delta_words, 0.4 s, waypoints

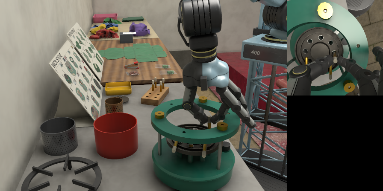R 169 358 684, 15 98 12, 96 -12 -26, 5, tips 0 -15 175, 30 94 176, 0 13 177, -30 107 171. Base. Camera 540, -1 39 92, 100 3 0

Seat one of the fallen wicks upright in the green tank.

R down 4 tipaway 0 open 3t500498500i500500500m500502500r500500501
